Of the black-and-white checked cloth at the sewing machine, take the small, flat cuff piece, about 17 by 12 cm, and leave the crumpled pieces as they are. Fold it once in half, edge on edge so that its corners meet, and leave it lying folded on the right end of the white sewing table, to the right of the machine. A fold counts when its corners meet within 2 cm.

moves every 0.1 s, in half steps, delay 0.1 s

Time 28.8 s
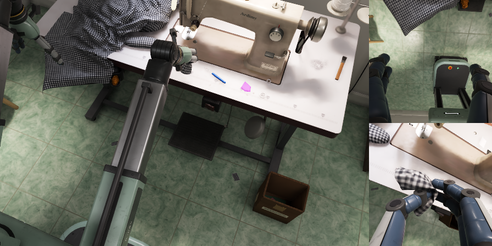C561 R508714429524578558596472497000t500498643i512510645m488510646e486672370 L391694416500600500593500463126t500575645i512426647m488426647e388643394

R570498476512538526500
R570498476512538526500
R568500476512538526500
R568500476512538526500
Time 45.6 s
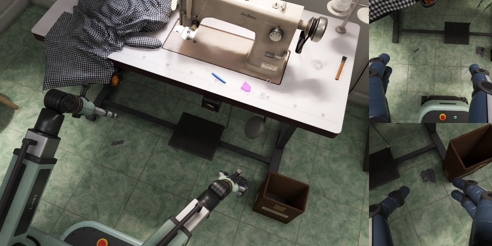C561 R558831360539582542573500432070t500456645i512543646m488543647e518774317 L423754402518588543593500462126t500575645i512426647m488426647e404710355

R500550500e500552500 L498550499e500552500
R500548500e500550500 L498548499e500550500
R500548500e500548500 L500548500e500550500
R500544500e498546499 L500544500e500546500
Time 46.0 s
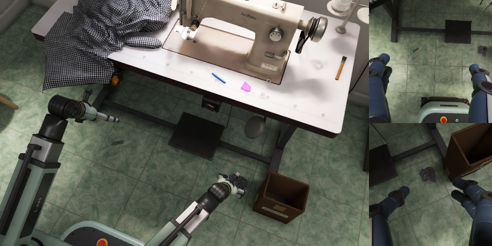C561 R558840360539582542573500432070t500456645i512543646m488543647e518783317 L423762402518588543593500462126t500575645i512426647m488426647e403718354

R500544500e500546500 L500546500e502548501
R500544500e498546499 L500546500e501548498
R500550500e498552499 L500550500e500552500
R500550500e498552499 L500548500e500550500
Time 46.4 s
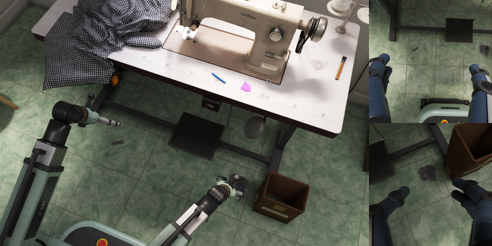C561 R558848360539582542573500432070t500456645i512543646m488543647e518791317 L423770402518588543593500462126t500575645i512426647m488426647e404726355

R500548500e498550499 L500546500e500548500
R500546500e498548499 L500546500e500548500
R498544499e498546499 L500544500e500546500
R498546499e498548499 L500546500e500548500
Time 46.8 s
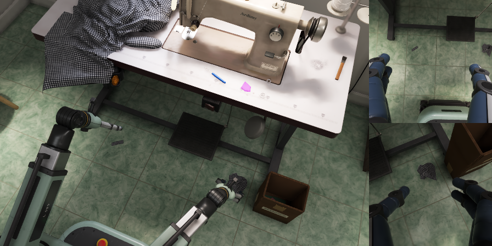C561 R558856360539582542573500432070t500456645i512543646m488543647e518799317 L423778402518588543593500462126t500575645i512426647m488426647e404734355

R500548500e500552500 L500550500e500552500
R500554500e500556500 L500556500e500556500
R500550500e500552500 L500550500e500552500
R500552500e500554500 L499552502e500554500
